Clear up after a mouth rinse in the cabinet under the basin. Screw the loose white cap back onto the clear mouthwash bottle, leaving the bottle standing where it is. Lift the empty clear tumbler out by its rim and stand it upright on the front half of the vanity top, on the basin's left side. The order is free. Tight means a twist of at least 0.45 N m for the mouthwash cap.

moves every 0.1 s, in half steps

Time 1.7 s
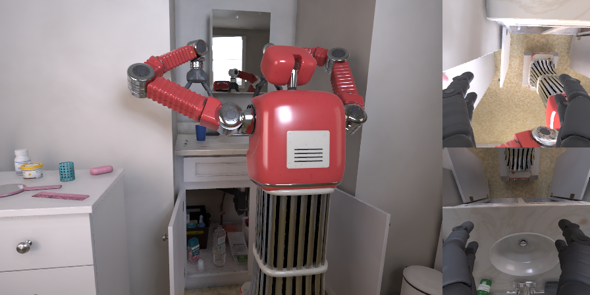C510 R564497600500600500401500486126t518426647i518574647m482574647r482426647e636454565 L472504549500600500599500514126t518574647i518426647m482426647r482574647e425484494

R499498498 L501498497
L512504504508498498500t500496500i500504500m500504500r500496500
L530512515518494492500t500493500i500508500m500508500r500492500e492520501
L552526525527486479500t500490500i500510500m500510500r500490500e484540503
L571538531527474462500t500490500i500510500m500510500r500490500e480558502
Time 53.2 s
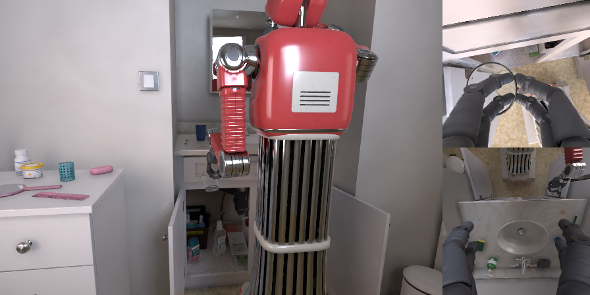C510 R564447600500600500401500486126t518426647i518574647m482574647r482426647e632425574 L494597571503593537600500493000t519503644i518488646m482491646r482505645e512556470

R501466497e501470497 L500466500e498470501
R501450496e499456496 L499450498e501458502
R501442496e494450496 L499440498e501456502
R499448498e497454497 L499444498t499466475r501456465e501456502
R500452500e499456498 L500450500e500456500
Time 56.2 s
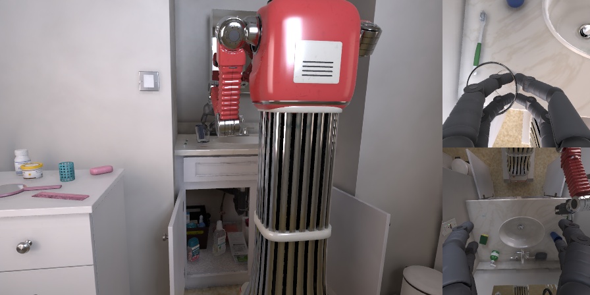C510 R564424600500600500401500486126t518426647i518574647m482574647r482426647e632402573 L482540610483592535598511518000t519504645i518489646m482491646r482505645e507525517

L491528549e494486527
L496536520m501551444r501457466e499498503
L499530504e499504492
L501520497
hold
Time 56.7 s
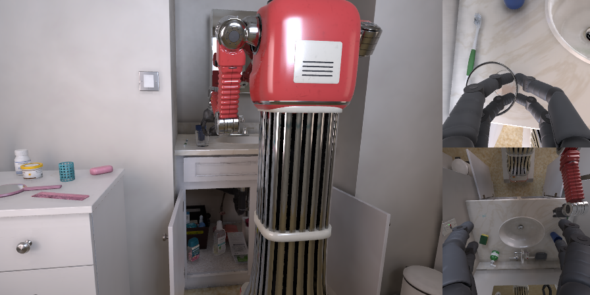C510 R564424600500600500401500486126t518426647i518574647m482574647r482426647e632402573 L482547615482592535598512518000t519504645i518489646m482491646r482505645e506524520

hold
hold
Lt499467476i501551451m501550450r501458469
Lt500483490i501531481m501531480r501477488
L500498500t500500499i500500501m500501500r500499500
L500496500t500501500i500499500m500499500r500501500
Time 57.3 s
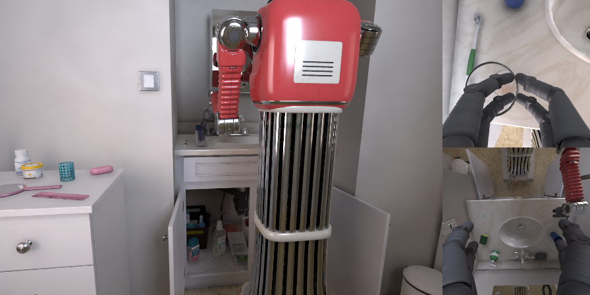C510 R564424600500600500401500486126t518426647i518574647m482574647r482426647e632402573 L482547615482592535598512518002t519506645i518488646m482490647r482506646e506524519

Li500499500
Lt500500499i500499499
L501494497t500501499i500499499m500500499r500501499
L501478496t500506500i500495500m500496499r500506500
L501458491t500512501i500490500m500491499r500513500
L503436482504500499500t500512502m500490500r500513501
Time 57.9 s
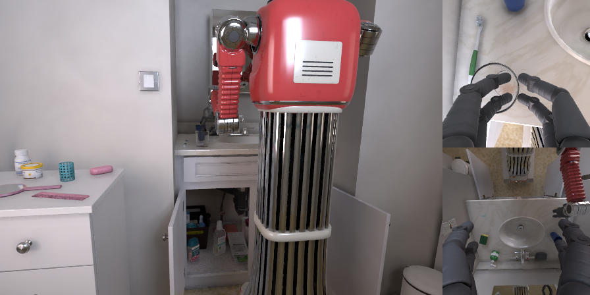C510 R564424600500600500401500486126t518426647i518574647m482574647r482426647e632402573 L482543614482592535598512518014t519512645i518482646m482485646r482512645e506524520

L506428467510500499500i500495500m500495500r500508501
L512442439520500496500t500503501i500499501m500499501
L515462417527502493500i500502500
L516478408529502493500i500503500e522540394
L516484419525502494500e519532397
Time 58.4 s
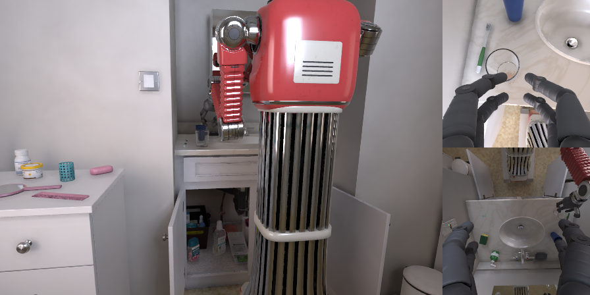C510 R564424600500600500401500486126t518426647i518574647m482574647r482426647e632402573 L484531602486586549598506519026t519520647i518478646m482480647r482520646e510530506

L511490437520500496500
L508492460514500498500
R500498500 L504494480508500498500
hold
L499498498
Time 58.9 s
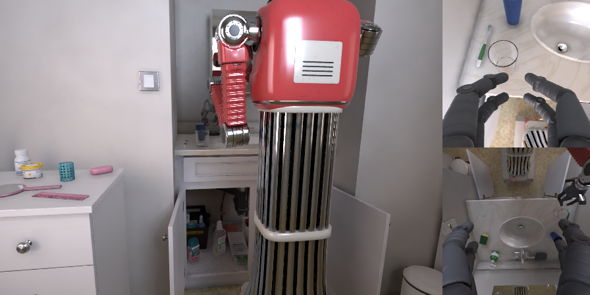C510 R564424600500600500401500486126t518426647i518574647m482574647r482426647e632402573 L486529590489579561598500519024t519520647i518480646m482480647r482520646e513533493

hold
hold
hold
hold
hold
